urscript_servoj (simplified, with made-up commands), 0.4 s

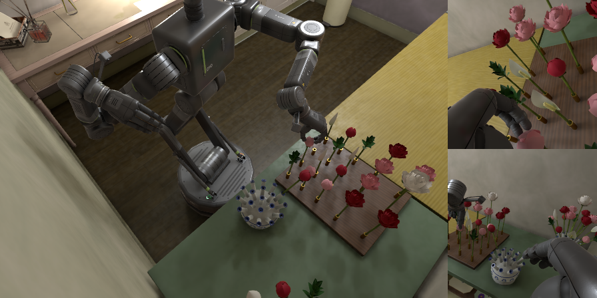R joints 137 141 -59 136 -49 101 -156, 95 -376 419, 27 44 -86, 96 -10 25, 96, tips 15 -12 123, 21 106 124, 4 106 125, -13 107 122, -28 104 102. L joints 88 5 -93 83 54 -98 107, 517 -26 221, 0 0 -100, -87 -50 0, 26, tips 15 -26 124, 24 -67 125, 6 -67 125, -10 -40 58, -21 -41 52. Torso joints 382. Base. Camera 637 -699 1092, -35 43 -83, 81 58 -3
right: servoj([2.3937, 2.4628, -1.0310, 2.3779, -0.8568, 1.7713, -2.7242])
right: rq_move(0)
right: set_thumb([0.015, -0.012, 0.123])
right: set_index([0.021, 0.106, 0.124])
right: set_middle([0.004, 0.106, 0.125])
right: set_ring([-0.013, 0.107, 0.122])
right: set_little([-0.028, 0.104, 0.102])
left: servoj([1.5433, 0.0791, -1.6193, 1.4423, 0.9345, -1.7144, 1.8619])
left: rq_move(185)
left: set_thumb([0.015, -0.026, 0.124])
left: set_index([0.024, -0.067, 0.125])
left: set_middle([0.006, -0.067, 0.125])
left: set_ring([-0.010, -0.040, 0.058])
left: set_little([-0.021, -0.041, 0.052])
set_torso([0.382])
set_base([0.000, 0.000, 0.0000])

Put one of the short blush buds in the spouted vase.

right: servoj([2.3827, 2.4464, -1.0143, 2.3715, -0.8481, 1.7687, -2.7104])
left: servoj([1.6139, 0.1698, -1.5616, 1.6657, 0.9739, -1.7245, 1.9165])
left: rq_move(228)
left: set_thumb([0.016, -0.038, 0.121])
left: set_index([0.023, -0.061, 0.124])
left: set_middle([0.006, -0.060, 0.123])
left: set_ring([-0.011, -0.042, 0.056])
left: set_little([-0.022, -0.042, 0.051])
set_torso([0.377])
